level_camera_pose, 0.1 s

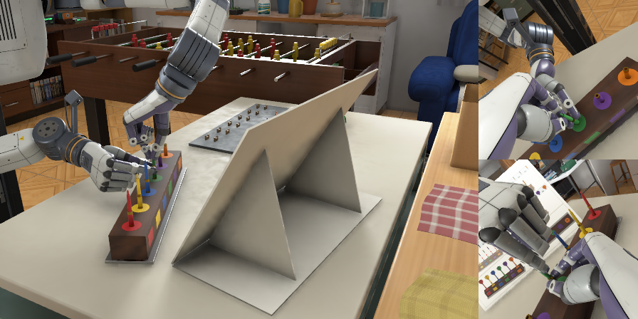R -180 375 824, 94 28 18, 18 0 -98, 0, tips 15 36 125, 16 54 126, 7 45 62, -10 43 56, -22 41 51. L -173 340 823, 2 100 -1, 97 -2 -24, 0, tips 14 -42 124, 16 -54 126, 6 -44 69, -9 -40 61, -21 -39 55. Base. Camera 448, 0 40 92, 100 0 0
R455594456594528518518500402000t500500500i500500500m500500500r500500500l500500500 L457585456502600499597498476000t500500500i500500500m500500500r500500500l500500500 B500500500

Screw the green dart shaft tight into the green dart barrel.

Rt502514495i502489496l501500500 L457585456502600500574498433000t501498499i501504498m500500498r499499499l500499498
